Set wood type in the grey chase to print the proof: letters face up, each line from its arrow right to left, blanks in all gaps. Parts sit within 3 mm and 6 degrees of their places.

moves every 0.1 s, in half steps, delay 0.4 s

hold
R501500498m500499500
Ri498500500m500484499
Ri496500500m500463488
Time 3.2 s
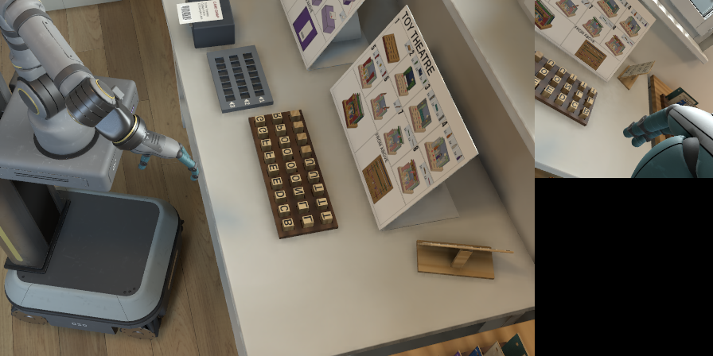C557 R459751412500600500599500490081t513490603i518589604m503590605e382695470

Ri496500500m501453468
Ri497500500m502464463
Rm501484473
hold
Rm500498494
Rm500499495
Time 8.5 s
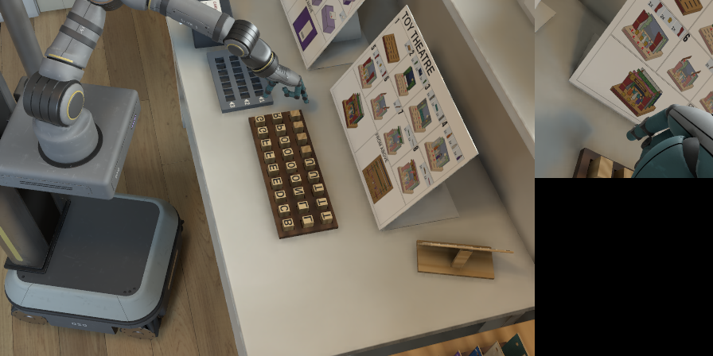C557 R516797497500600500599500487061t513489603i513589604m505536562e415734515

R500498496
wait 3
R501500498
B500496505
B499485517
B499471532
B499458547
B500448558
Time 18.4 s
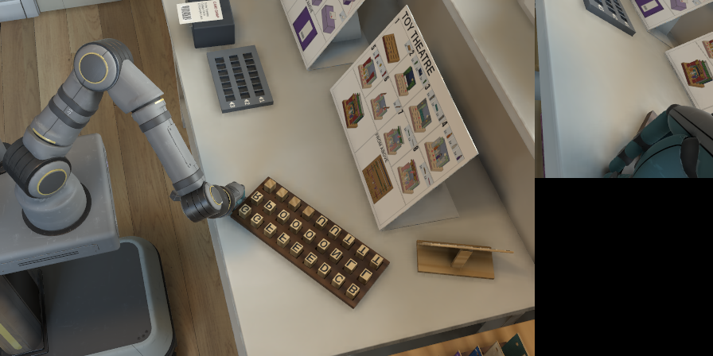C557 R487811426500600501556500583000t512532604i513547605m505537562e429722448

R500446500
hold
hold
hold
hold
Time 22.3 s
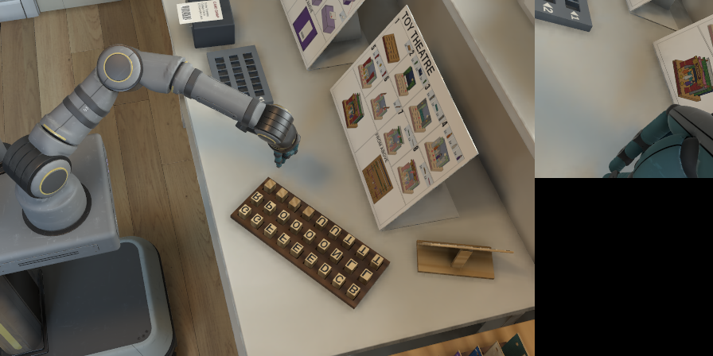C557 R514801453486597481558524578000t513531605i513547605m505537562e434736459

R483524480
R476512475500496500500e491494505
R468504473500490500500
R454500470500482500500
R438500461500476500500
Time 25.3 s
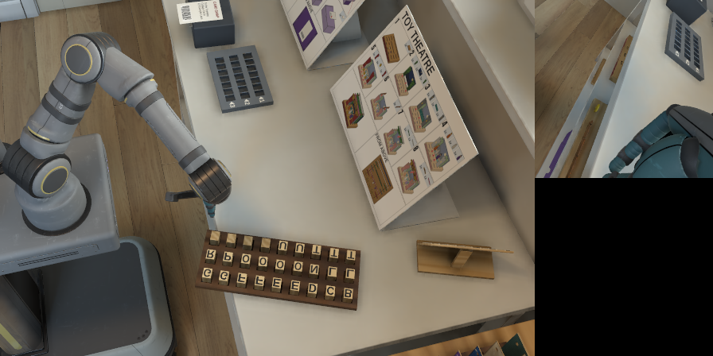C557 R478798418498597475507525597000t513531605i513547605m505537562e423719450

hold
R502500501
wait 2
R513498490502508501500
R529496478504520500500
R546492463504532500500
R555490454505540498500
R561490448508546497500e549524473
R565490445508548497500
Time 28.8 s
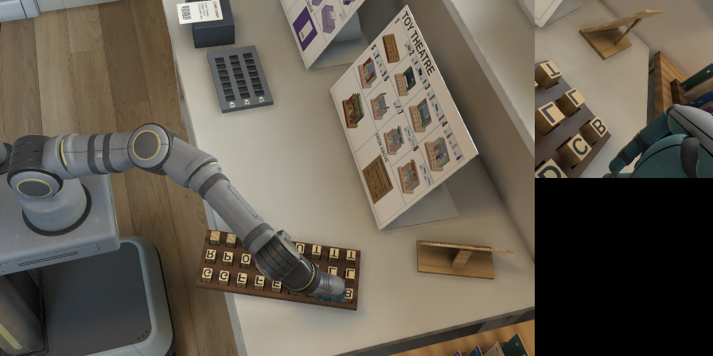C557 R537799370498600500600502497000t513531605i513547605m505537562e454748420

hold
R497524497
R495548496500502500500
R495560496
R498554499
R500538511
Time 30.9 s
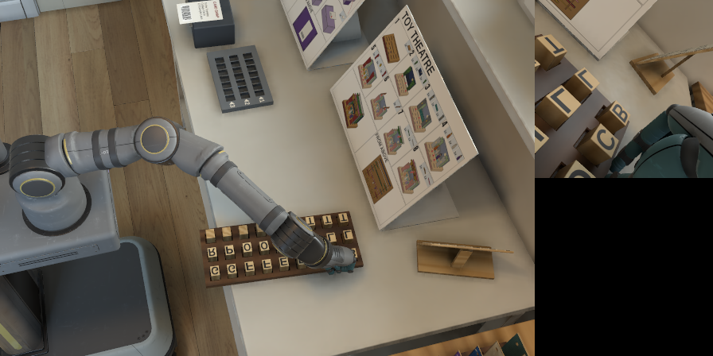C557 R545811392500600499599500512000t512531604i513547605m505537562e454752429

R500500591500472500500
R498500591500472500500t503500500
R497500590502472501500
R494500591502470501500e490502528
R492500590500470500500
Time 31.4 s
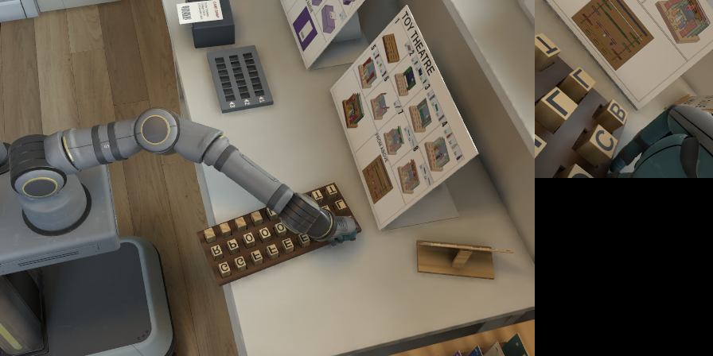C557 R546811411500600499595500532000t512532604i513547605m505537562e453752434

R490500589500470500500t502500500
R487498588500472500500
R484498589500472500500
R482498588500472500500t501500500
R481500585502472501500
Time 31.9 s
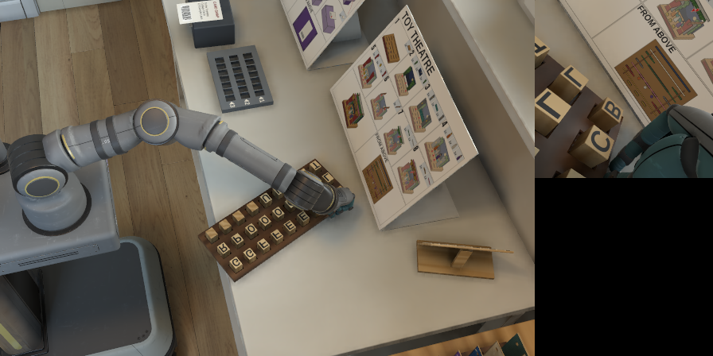C557 R546811427500600500588500548000t513532604i513547605m505537562e452751440

R481500570502476501500
R484500552500482500500e493502521
R492498529
R500494511500494500500
R505480498
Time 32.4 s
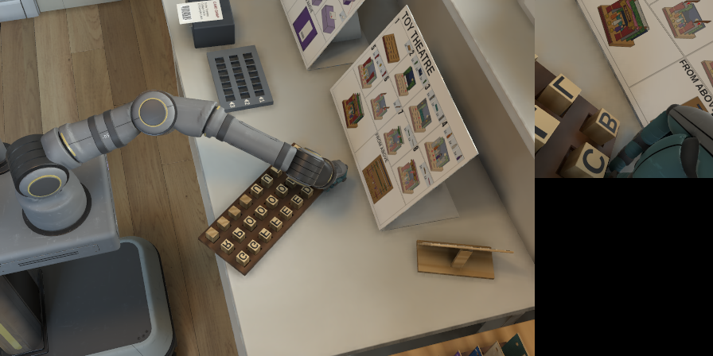C557 R542811446500600499575500566000t513531605i513547605m505537562e450750445

R507462494t501501500
R507434494
R504418495t499500500
R501430498
hold
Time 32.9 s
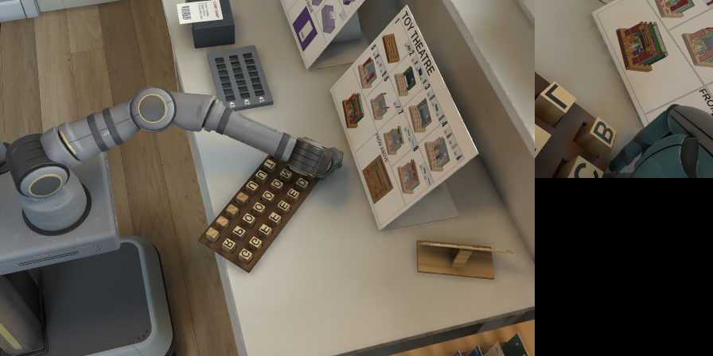C557 R541811452500600499570501572000t513531605i513547605m505537562e449751447

hold
hold
hold
R501498498
hold
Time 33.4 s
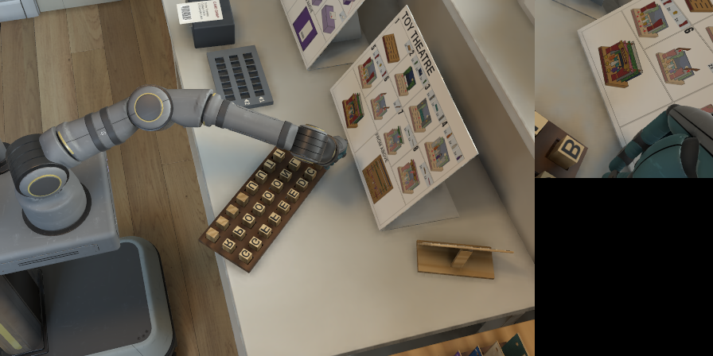C557 R542799452500600500569500572000t513532605i513547605m505537562e449747444

R498498499500502500500t500497500i500503500
R494500504500510500500t499492500i499508500
R487500510500520500500t499490500i499511500
R480500517500532500500t500492500
R473500523500540500500e452474567
R469500526500546500500e446476571
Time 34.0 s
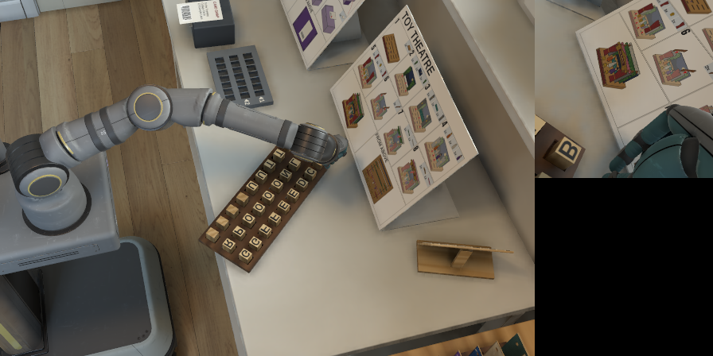C557 R542798452500600500570500571000t513530605i513548605m505537562e449747444

R467500525500548500500t500499500e444482570
R467500525500550500500
R467502525500550500500
R467502527500550500500
R467502527498550499500
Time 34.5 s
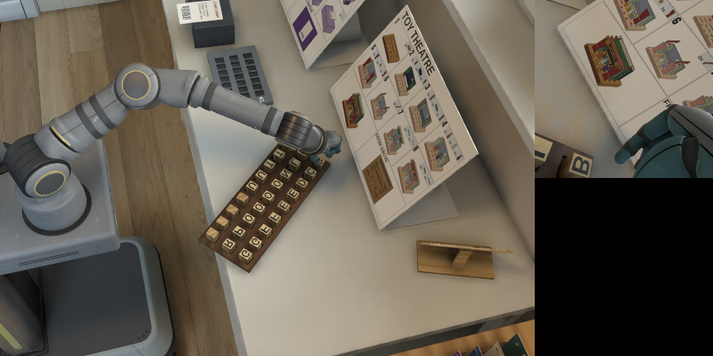C557 R538798455500600500583500556013t513521605i513558605m505537562e442742454

R467504525498550499500
R467504525498548499500
R467504525500548500500
R467504525500550500500e454538548
R469506526500550500500e457544545
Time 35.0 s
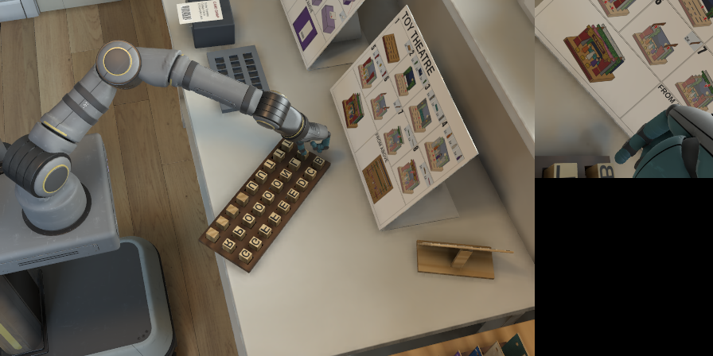C557 R531799460500600500597500525014t513521605i513558605m505537562e431740466

R469506526500550500500e460550542
R469506526501550498500
R470508524499550497500
R470512524498550499500
R473514523500548500500
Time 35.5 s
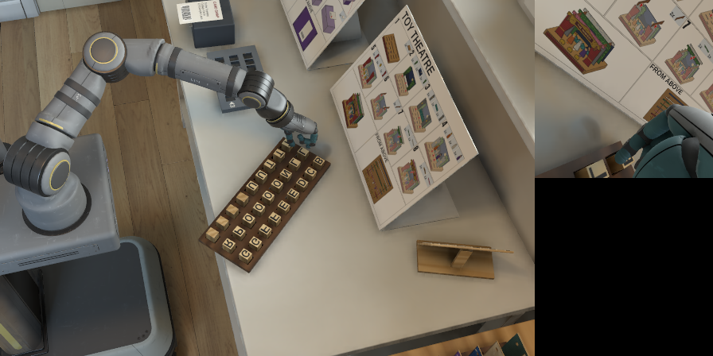C557 R524800466500600500599500489014t513521605i513558605m505537562e422745475

R476514520500542500500
R481510514500532500500
R488506508500520500500
hold
hold
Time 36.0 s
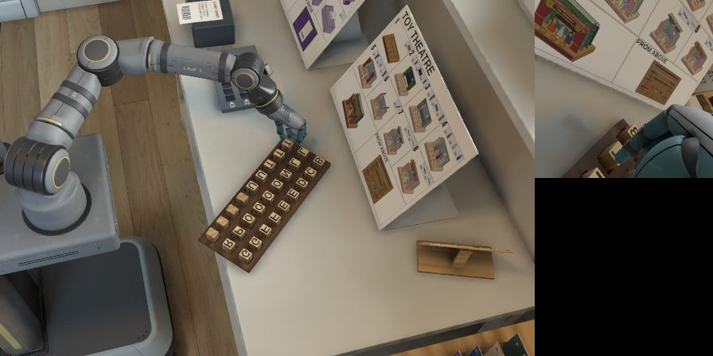C557 R518802471500600499590500457014t513521605i513558605m505537562e415755481

R500500500500502500500
hold
R501500498
R502500496t500498500i500502500
R508508492
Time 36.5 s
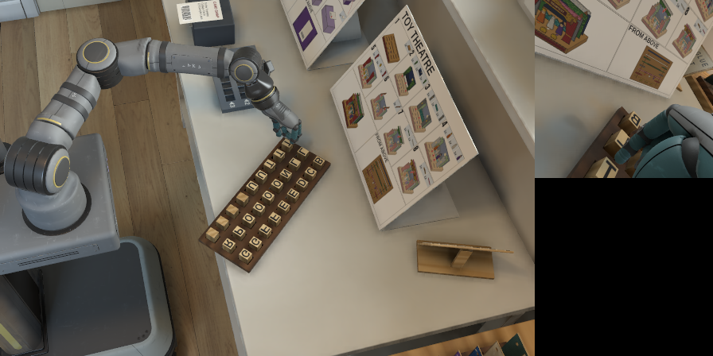C557 R516803472500600500585500447014t513521605i513558605m505537562e414758482

R512514488502502501500
R513520490
R508520492
R504516495500500500500
R502512496
R501508498
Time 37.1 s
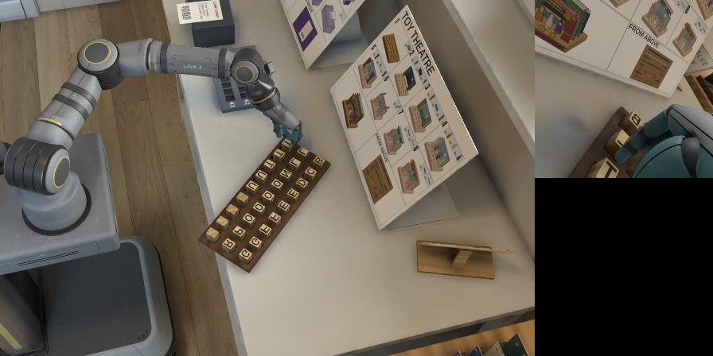C557 R517804472500600500585500447016t513520605i513560605m505537562e415759482

hold
hold
hold
hold
Rt500506500i500495500
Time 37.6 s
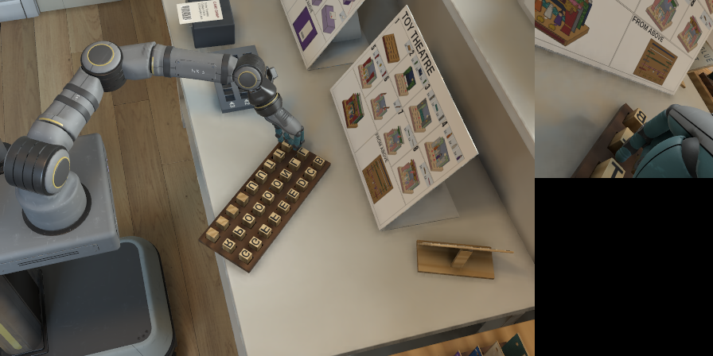C557 R518807471500600500584500446017t512519605i513560605m505537562e416760482

hold
Ri500495500
Rt500505500i500494500
Rt500503499i500496499
Rt501507498i501493498m500500498
Rt501511496i502490496m500500497
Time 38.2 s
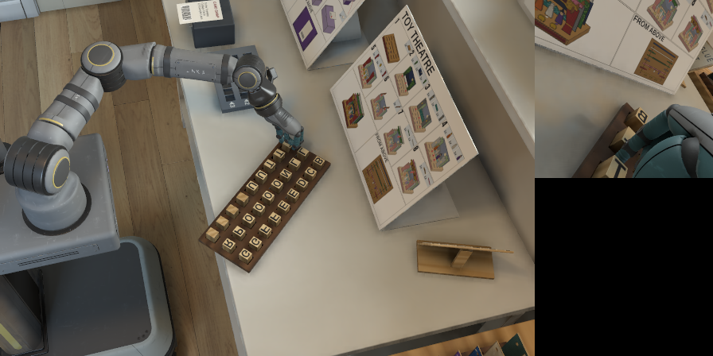C557 R518807471500600500584500446011t513523605i513556606m505537562e416760482

Ri502490497
R501494498t501512497i501489497m500500497
R501484498t501511497
R500470500m500500497e498494499
R499454502i502489497e501488498
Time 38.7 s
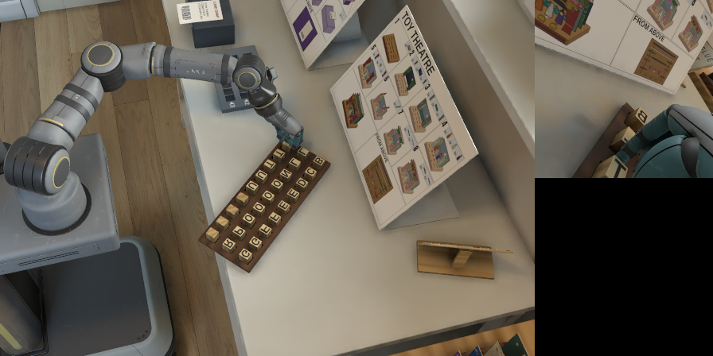C557 R518807471500600500584500446009t513524604i513554605m505537561e416760482

R495450513498494499500
R489458526496484498500m500500498
R479472543493474497500
R473484558492466494500
R468492569490462493500m500500498
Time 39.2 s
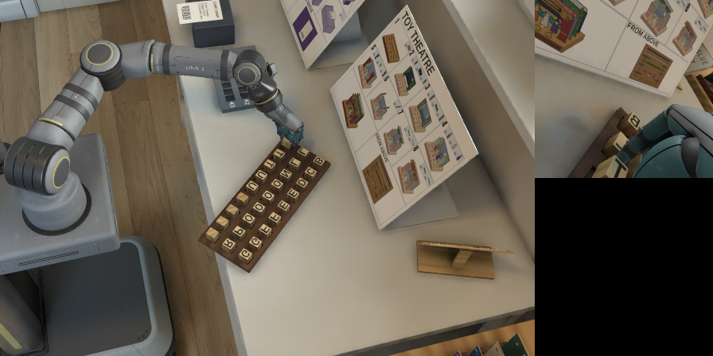C557 R518803471500600500584500446008t513525604i513554605m505537557e416759482

R466498575490458493500e445500516
R465500577488458493500
R463500576488458493500m500501499
R463500576490458493500
R463500576490458493500
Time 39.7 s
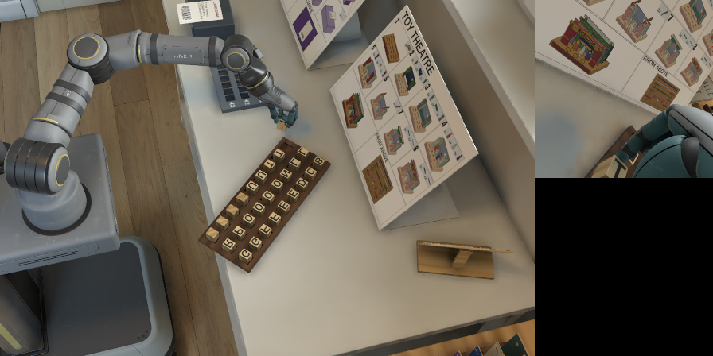C557 R514798480503600496592496461009t513525604i513554605m505537555e410756483

R465500577490458493500
R466500575490458493500e460496502
R466500575490458493500e462498501
R464504574490456493500
R467510567490460493500
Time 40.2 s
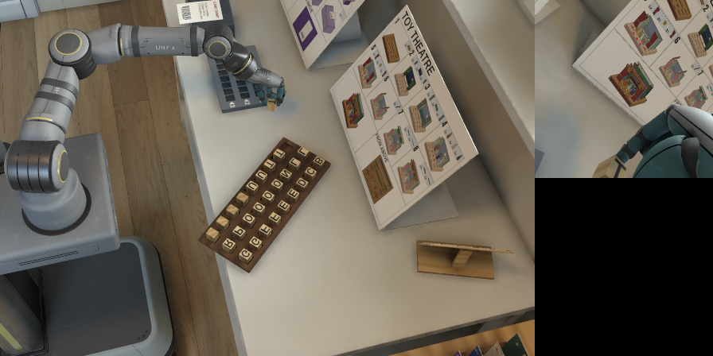C557 R507798496511599489599488492009t513525604i513554605m505538553e399756486

R474514552492466494500
R483512534493476495500
hold
hold
hold
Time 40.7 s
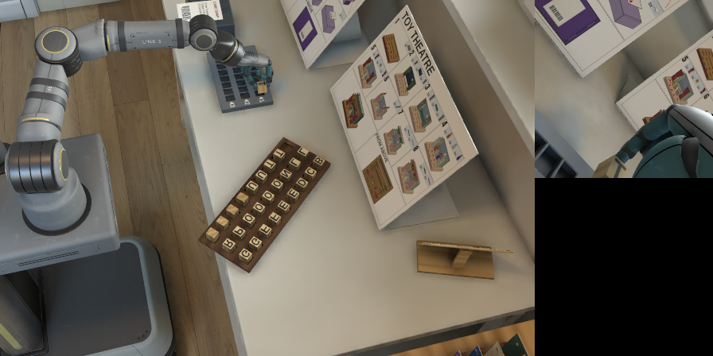C557 R500799510519597486596484521009t513525604i513554605m505538553e392755486

hold
R501512498502500494500
R500524496503502488500
R500528496503502488500
R499526497
R498520499
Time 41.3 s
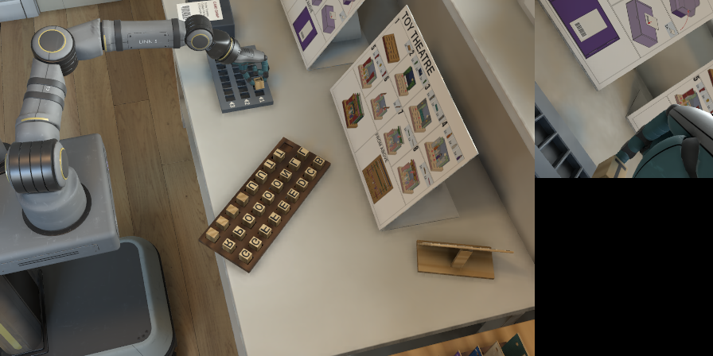C557 R498801514522597485594483529009t513525604i513554605m505538553e390754486

R497516501502500501500
R500512500507500509500
R504512495515500522500
R510514491522500531500e546454489
R511514489526500537500e558450486
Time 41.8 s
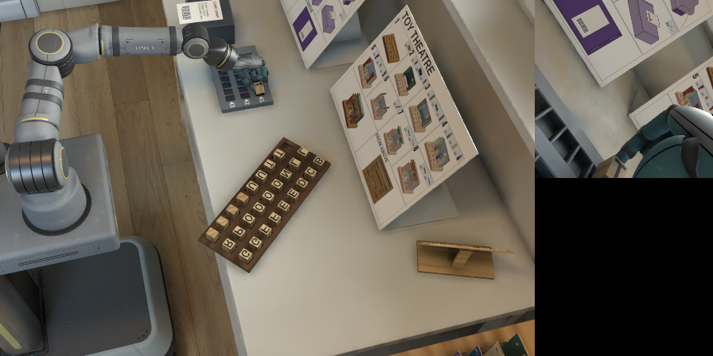C557 R498805513527595487593478528009t513525604i513554605m505538553e388757486

R509510493521500528500
hold
R503504497
hold
hold
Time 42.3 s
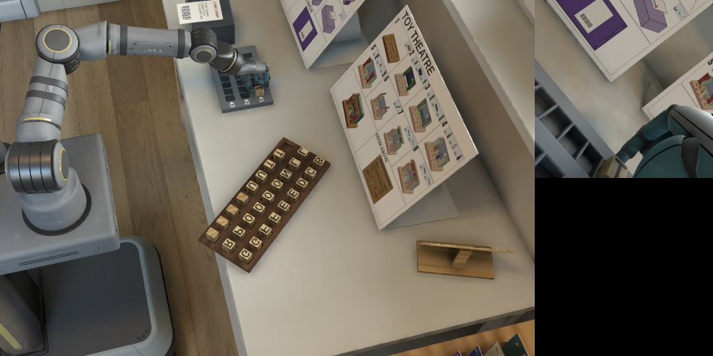C557 R499808513514599495596488526009t512525604i513555605m505538553e393752485

hold
Rt501505499i501494499
Rt499500500i500499500
Rt500499500i500501500
Rt500498500i500501500
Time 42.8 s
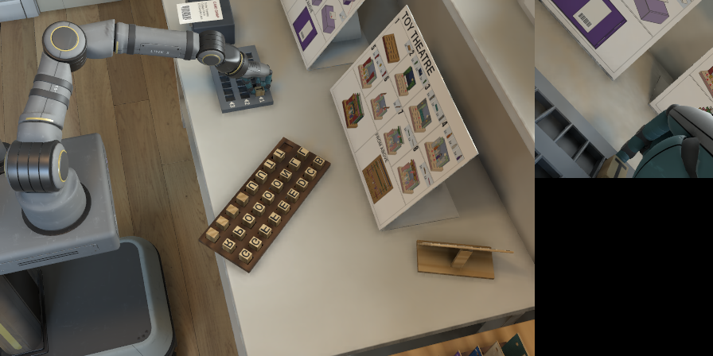C557 R499808513506600501596494526009t513525604i513555605m505538553e397749484

Rt500497500i500502500
hold
Rt500496500
hold
Rt500495501
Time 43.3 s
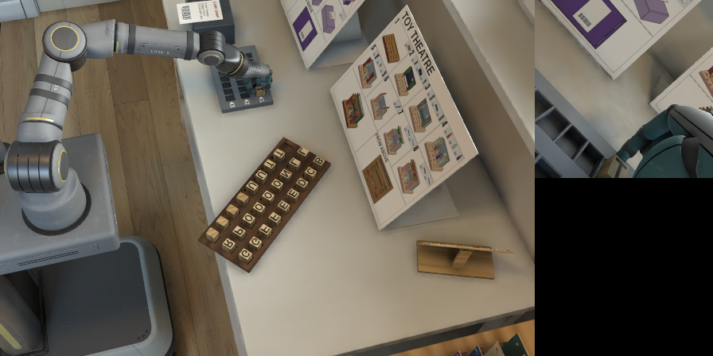C557 R499808513506600501596494526010t513525604i513557606m505538553e397749484

hold
Rt500495501
Rt500495501
hold
Rt499495501
Rt499494501
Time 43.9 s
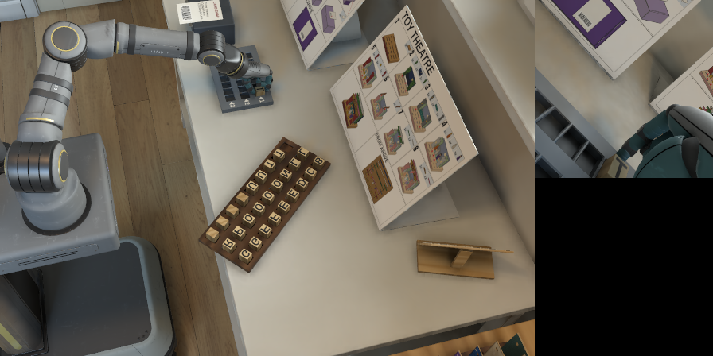C557 R499808513506600501596494526012t513523603i513558606m505538553e397749484

hold
R501496498
R501486498t500495501
R501472498
R501460494t500500501m500499502
R503458477502506501500t500503500m500499505
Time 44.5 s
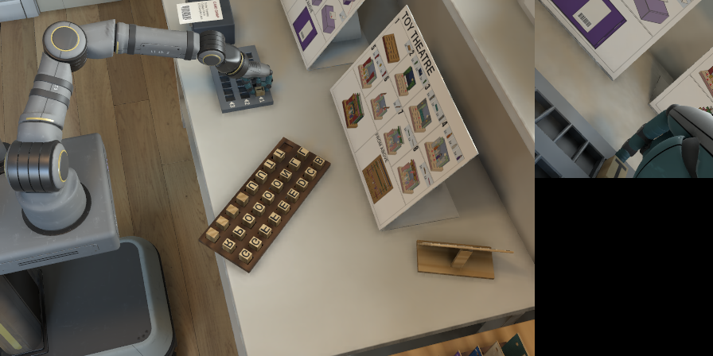C557 R499808513506600501596494526014t512522604i513558606m505538553e397749484

R509462454501516503500
R514472426501526503500m500500505e496496498
R516484400501534503500m500500502
R519492384501538503500m500500502
R520496376500540504500m500500502
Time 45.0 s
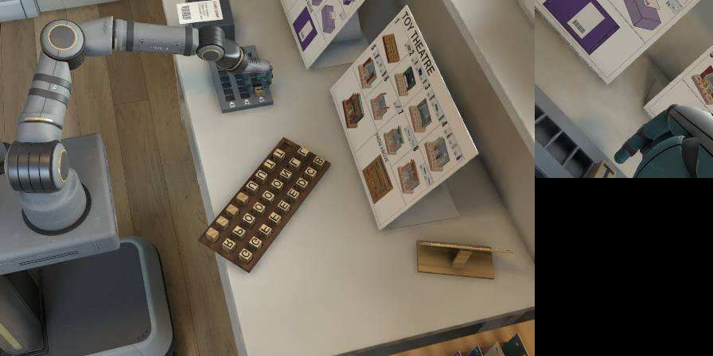C557 R499804512506600501596494526018t512518605i513558606m505537554e397747483

R522498372500542504500
R520500372498542504500m500500502e522508500
R520500372499542502500m500500502e526510500
R520500372498542504500e530512500
R520500372501542503500e538510497
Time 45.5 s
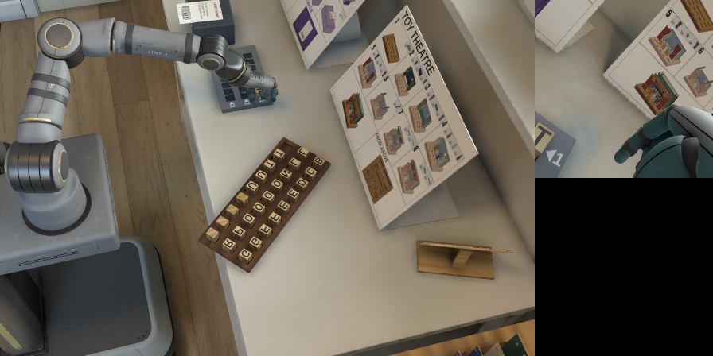C557 R502800494505600501600495504015t512520605i513558606m505536560e397745483

R522500372500542504500
R522502372501542503500
R522506372500542504500
R517512388501538503500
R513518414499530502500e543518492
